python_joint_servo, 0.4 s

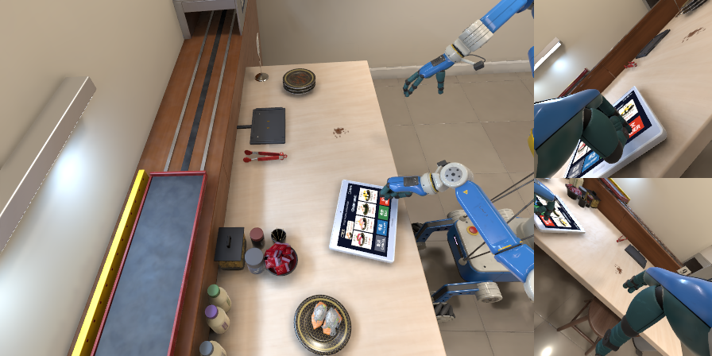R joints -52 99 52 139 70 -56 53, 409 -332 165, 0 0 -100, 100 0 0, 96, tips 15 -12 123, 21 106 124, 4 106 125. L joints 44 38 -56 113 13 -74 65, 582 35 33, 25 -5 -97, -95 17 -26, 0, tips 21 -44 80, 17 -48 125, 6 -44 75. Torso joints 466. Base. Camera 884 637 934, 9 -61 -79, -100 -3 -9
right.servo_j([-0.913, 1.726, 0.912, 2.428, 1.226, -0.982, 0.920])
right.gripper.move(0.096)
right.move_thumb(0.015, -0.012, 0.123)
right.move_index(0.021, 0.106, 0.124)
right.move_middle(0.004, 0.106, 0.125)
left.servo_j([0.776, 0.669, -0.974, 1.973, 0.225, -1.293, 1.131])
left.gripper.move(0.000)
left.move_thumb(0.021, -0.044, 0.080)
left.move_index(0.017, -0.048, 0.125)
left.move_middle(0.006, -0.044, 0.075)
torso.move(0.466)
base.move(0.000, 0.000, 0.000)

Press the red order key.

right.servo_j([-0.915, 1.725, 0.911, 2.429, 1.223, -0.981, 0.921])
left.servo_j([0.799, 0.678, -0.963, 1.995, 0.256, -1.322, 1.128])
left.move_index(0.017, -0.048, 0.124)
